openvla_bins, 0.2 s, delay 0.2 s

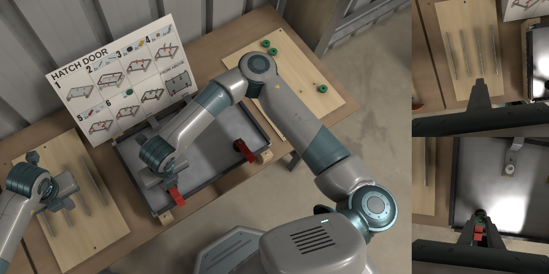R -111 140 1105, 1 38 92, 85 -49 20, 28. L -385 192 1035, 0 37 93, 85 -50 20, 0. Base. Camera 1169, 0 -37 -93

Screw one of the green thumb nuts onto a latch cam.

128 129 128 130 159 204 0 128 128 128 128 128 128 0 128 128 128
